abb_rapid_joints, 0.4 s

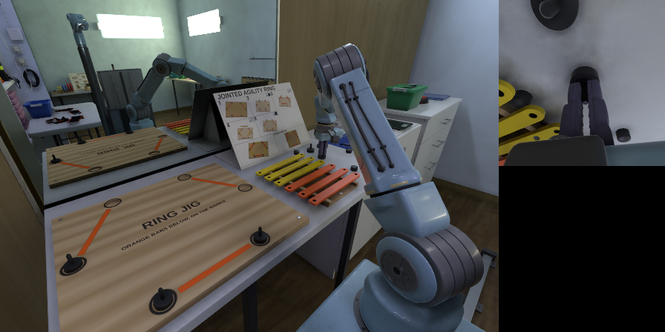R joints 19 43 -33 84 6 71 -58, 511 -362 29, 1 0 -100, -33 -94 0, 6. Torso joints 412. Base. Camera 25 400 399, 70 -56 -44, -63 -77 -3
MoveAbsJ [19.2,42.9,-33.1,83.9,5.8,71.4,-58.2], vmax, fine, tool0;
g_MoveTo 6.1;
Set_torso [411.5];
Set_base [0.0,0.0,0.0];

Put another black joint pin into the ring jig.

MoveAbsJ [18.9,41.0,-33.5,82.1,3.1,75.4,-58.2], vmax, fine, tool0;
g_MoveTo 0.3;
Set_base [0.0,-0.1,0.0];
